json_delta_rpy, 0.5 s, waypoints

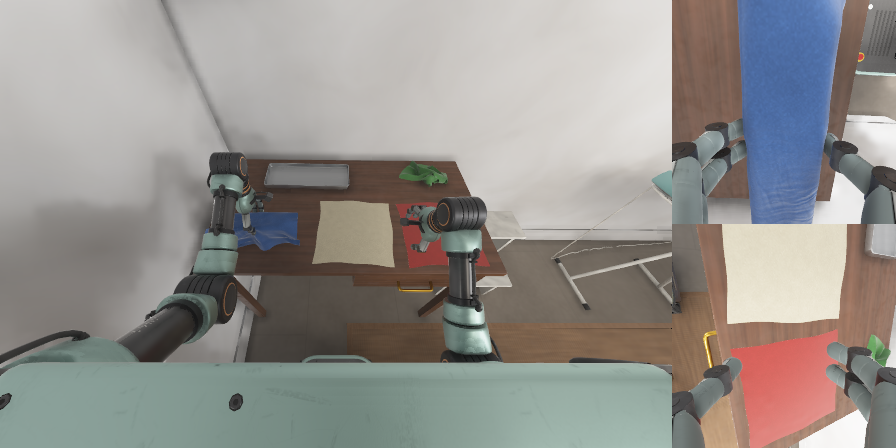R 503 -222 991, 42 5 -91, 91 0 42, 80, tips 0 -49 146, 12 48 147, -12 48 147. L 567 286 943, 0 0 -100, -100 0 0, 65, tips 0 42 145, 12 -40 147, -12 -39 147. Base. Head 0 55. Camera 127 24 1560, 57 -1 -82, 0 -100 2

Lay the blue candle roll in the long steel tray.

{"right": {"position": {"x": -0.2, "y": -0.2, "z": 0.1}, "thumb": {"thumb_x": 0.0, "thumb_y": 0.0, "thumb_z": -0.1}, "index": {"index_x": 0.0, "index_y": 0.4, "index_z": 0.0}, "middle": {"middle_x": 0.0, "middle_y": 0.4, "middle_z": 0.0}}, "left": {"position": {"x": -0.1, "y": -0.4, "z": 1.4}, "grip": 0.40, "thumb": {"thumb_x": 0.0, "thumb_y": -9.5, "thumb_z": -1.0}, "index": {"index_x": 0.0, "index_y": 6.7, "index_z": -0.7}, "middle": {"middle_x": 0.0, "middle_y": 6.8, "middle_z": -1.0}}, "base": {"forward": 0.0, "left": 0.1, "turn_left": 0.0}, "head": {"pan": 0.1, "tilt": 0.0}}
